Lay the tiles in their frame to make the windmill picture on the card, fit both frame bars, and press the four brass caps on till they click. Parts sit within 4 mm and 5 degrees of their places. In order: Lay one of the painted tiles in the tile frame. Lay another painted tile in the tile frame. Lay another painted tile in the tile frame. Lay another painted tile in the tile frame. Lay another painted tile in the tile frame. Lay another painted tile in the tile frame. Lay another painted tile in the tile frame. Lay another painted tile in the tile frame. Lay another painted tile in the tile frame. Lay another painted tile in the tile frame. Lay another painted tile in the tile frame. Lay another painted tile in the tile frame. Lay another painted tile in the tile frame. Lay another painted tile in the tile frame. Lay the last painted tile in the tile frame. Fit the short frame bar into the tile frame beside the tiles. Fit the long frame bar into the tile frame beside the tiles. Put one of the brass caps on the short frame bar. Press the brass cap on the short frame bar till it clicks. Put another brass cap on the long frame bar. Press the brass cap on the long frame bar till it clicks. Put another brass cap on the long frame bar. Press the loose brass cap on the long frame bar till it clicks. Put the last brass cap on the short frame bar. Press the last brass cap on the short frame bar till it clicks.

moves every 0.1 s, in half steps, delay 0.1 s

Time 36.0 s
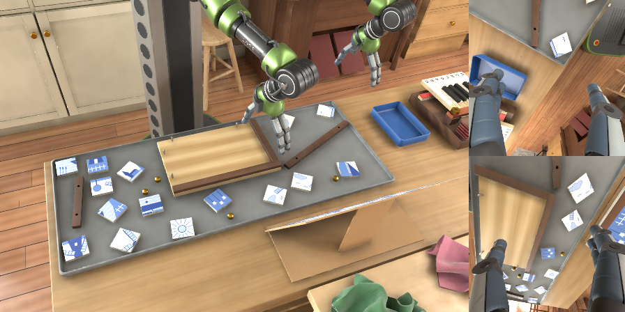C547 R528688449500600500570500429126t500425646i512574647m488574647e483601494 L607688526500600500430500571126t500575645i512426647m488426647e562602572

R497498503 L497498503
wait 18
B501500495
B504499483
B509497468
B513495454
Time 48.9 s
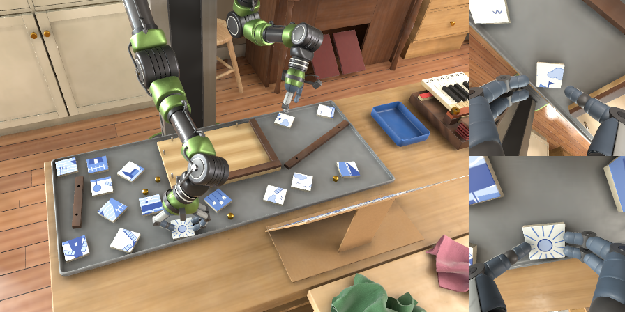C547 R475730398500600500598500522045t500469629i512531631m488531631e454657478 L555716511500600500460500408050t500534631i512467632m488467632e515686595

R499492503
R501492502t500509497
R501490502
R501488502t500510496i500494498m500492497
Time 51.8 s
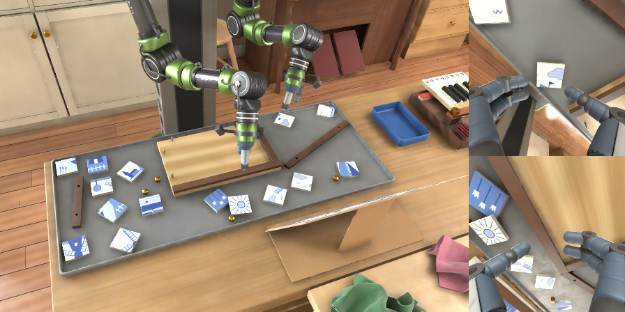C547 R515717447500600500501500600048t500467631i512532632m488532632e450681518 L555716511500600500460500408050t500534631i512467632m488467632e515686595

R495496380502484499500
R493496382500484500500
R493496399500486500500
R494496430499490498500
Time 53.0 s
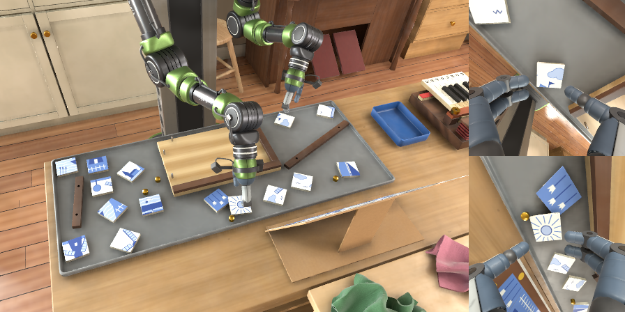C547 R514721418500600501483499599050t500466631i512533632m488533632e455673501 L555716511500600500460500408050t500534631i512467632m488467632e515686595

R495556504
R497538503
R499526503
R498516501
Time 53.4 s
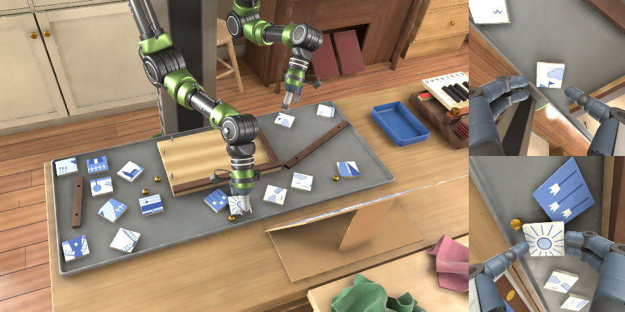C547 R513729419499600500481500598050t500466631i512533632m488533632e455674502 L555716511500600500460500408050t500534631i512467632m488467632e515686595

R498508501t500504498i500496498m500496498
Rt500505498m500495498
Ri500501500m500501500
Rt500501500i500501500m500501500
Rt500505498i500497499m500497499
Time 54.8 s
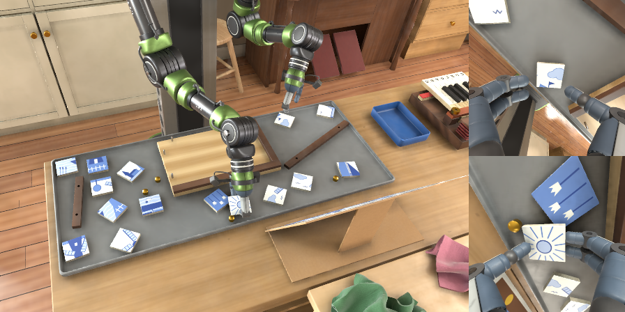C547 R513730419500600500481500598046t500469629i512532631m488532631e454674502 L555716511500600500460500408050t500534631i512467632m488467632e515686595

R498492501
hold
R498492501
hold
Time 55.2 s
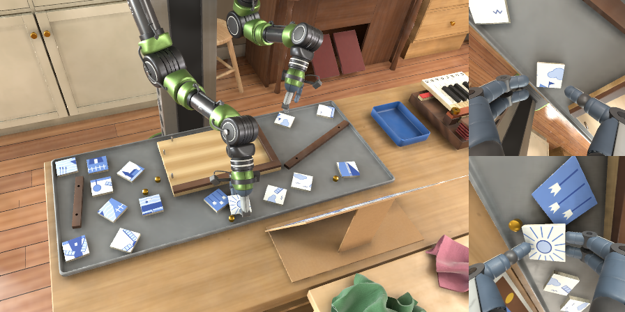C547 R513729419500600500481500598046t500469629i512532631m488532631e454674502 L555716511500600500460500408050t500534631i512467632m488467632e515686595

R498492501
R498492501
R498490501
R501488502
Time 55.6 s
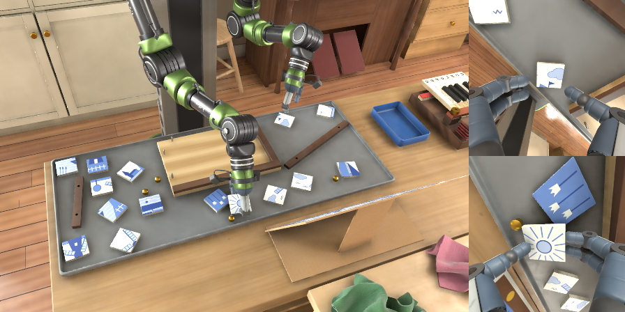C547 R513728418500600500481500598046t500469629i512532631m488532631e454674502 L555716511500600500460500408050t500534631i512467632m488467632e515686595

R501482502
R501470502
R499456503
R501448510
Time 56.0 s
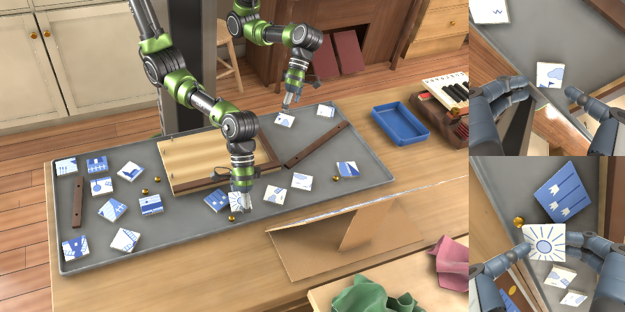C547 R513724419500600500481500598046t500469629i512532631m488532631e455674502 L555716511500600500460500408050t500534631i512467632m488467632e515686595

R504446524500498500500
R513458553500496500500
R521472579500492500500
R531488608500490500500
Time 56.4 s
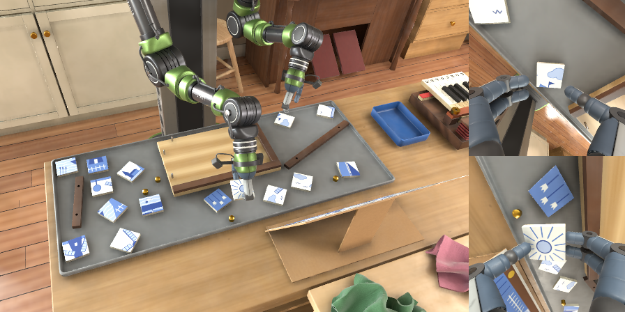C547 R516716426500600500478500598046t500469629i512532631m488532631e454676506 L555716511500600500460500408050t500534631i512467632m488467632e515686595

R535498627500488500500
R538506637500488500500
R537508635500486500500
R532502620500486500500
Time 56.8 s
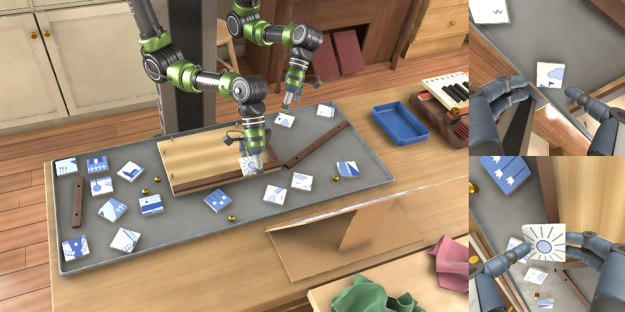C547 R523717449500600499471501596046t500469629i512532631m488532631e451681518 L555716511500600500460500408050t500534631i512467632m488467632e515686595

R526496601502488499500
R516492570502492499500
R509492541
R504496518
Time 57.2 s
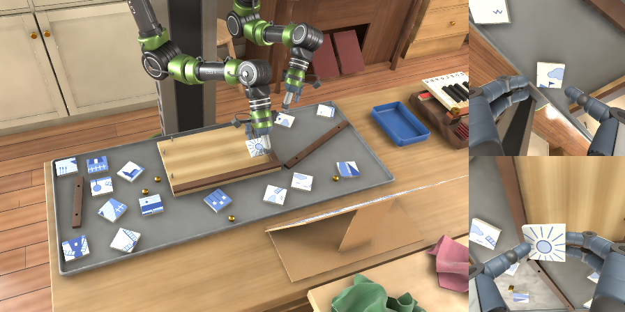C547 R526716464500600499466501594046t500469629i512532631m488532631e449683524 L555716511500600500460500408050t500534631i512467632m488467632e515686595

hold
hold
hold
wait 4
R497498499
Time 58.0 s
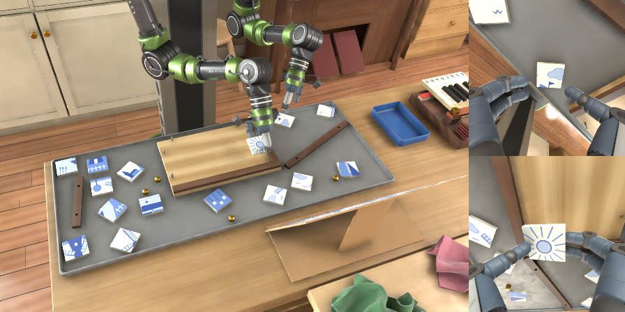C547 R527716464500600500465500594046t500469629i512532631m488532631e449683524 L555716511500600500460500408050t500534631i512467632m488467632e515686595

hold
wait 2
R497508503501492502500 L497512499500498500500
R497518503501486502500 L494526496
R497530503501488502500 L494542496500496500500
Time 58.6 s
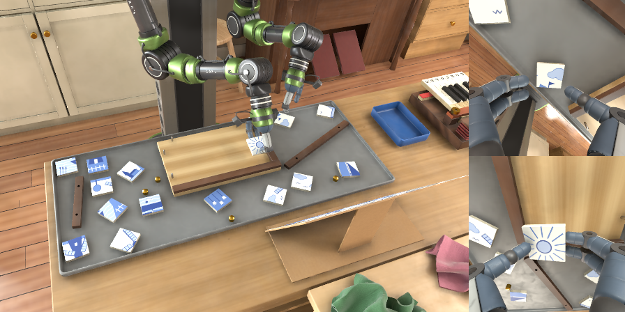C547 R527717464499600500463500593046t500469629i512532631m488532631e449683524 L555717511500600500461500408050t500534631i512467632m488467632e515686595

R497538503 L495554497
R499538503 L496554499
R499536503 L498548501
R501526504 L498536501
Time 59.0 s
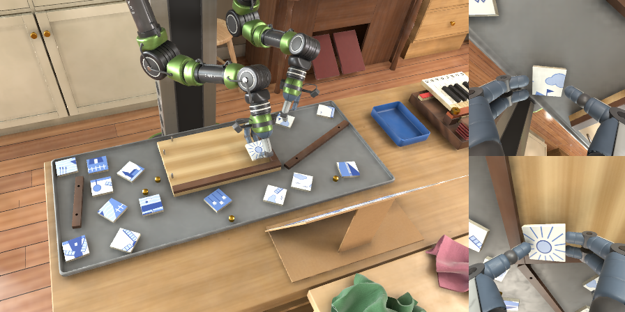C547 R527723464499600500459500591046t500469629i512532631m488532631e448683525 L554726510500600501462501407050t500534631i512467632m488467632e514686597

R503518503 L498526501
R503508503 L498514501
Rt500509496i500494499m500494498 L498508501t500496498i500504498m500504498
R501498502497500499500t500503499i500498500m500498500 Lt500495498i500505498m500505498
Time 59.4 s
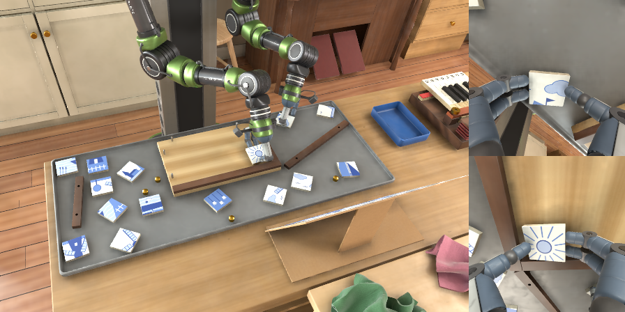C547 R527726465499600500459500591046t500469629i512532631m488532631e448684525 L554731510500600500462500407050t500534631i512467632m488467632e513686598

R499496503492502496500t500499500i500501500m500501501 Li500501500m500501500
R499492503480506490500t500498501i500501502m500501503 Li500499500m500499500
R499490503468510485500i500501501m500501502 Li500502499m500502499
R503492497473510488500m500500501 L499502503t500497499i500504499m500504499
